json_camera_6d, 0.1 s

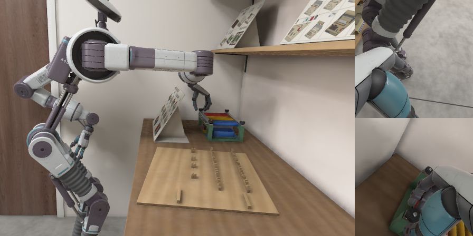R 157 -67 1805, -6 98 21, 99 2 15, 37, tips 21 29 153, 34 86 154, 9 86 154. L -684 228 1752, -66 71 24, -38 -60 71, 119, tips 21 14 152, 30 -130 154, 6 -130 154. Base. Camera 1280, 6 -97 -23
{"right": {"position": [0.157, -0.067, 1.805], "rotation": [-0.138, -0.220, 0.966, 0.989, 0.024, 0.147], "gripper": 0.037, "thumb": [0.021, 0.029, 0.153], "index": [0.034, 0.086, 0.154], "middle": [0.009, 0.086, 0.154]}, "left": {"position": [-0.684, 0.228, 1.752], "rotation": [-0.649, -0.379, -0.660, -0.375, -0.595, 0.711], "gripper": 0.119, "thumb": [0.021, 0.014, 0.152], "index": [0.030, -0.130, 0.154], "middle": [0.006, -0.130, 0.154]}, "base": [0.000, 0.000, 0.000]}

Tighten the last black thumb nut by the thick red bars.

{"right": {"position": [0.158, -0.068, 1.803], "rotation": [-0.404, -0.228, 0.886, 0.913, -0.040, 0.406], "gripper": 0.036, "thumb": [0.021, 0.029, 0.153], "index": [0.034, 0.087, 0.154], "middle": [0.009, 0.086, 0.154]}, "left": {"position": [-0.684, 0.228, 1.752], "rotation": [-0.649, -0.379, -0.660, -0.375, -0.596, 0.710], "gripper": 0.119, "thumb": [0.021, 0.014, 0.152], "index": [0.030, -0.130, 0.154], "middle": [0.006, -0.130, 0.154]}, "base": [0.000, 0.000, 0.000]}
